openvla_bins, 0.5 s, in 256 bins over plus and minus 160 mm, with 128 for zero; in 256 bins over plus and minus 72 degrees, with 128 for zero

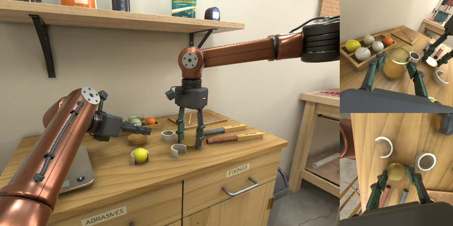R 68 91 653, 0 96 29, -76 -19 62, 59. L -114 56 679, 53 17 83, 81 17 -55, 67. Camera 303, 0 -96 -29

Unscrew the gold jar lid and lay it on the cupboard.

128 128 128 128 129 128 141 128 128 128 128 128 128 108
